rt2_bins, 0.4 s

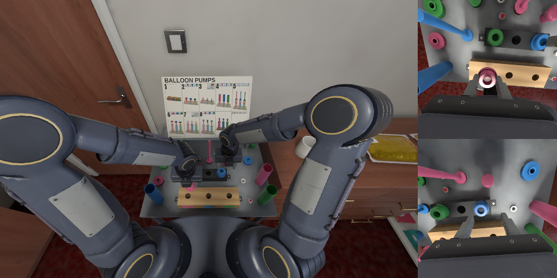R 386 -83 121, 0 0 -100, 0 -100 0, 62. L 294 79 138, 1 0 -100, 0 -100 0, 38. Base. Camera 48 0 744, 63 0 -78, 0 -100 0

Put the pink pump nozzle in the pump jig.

0 129 140 111 128 128 128 110 115 139 121 128 128 128 255 128 128 128
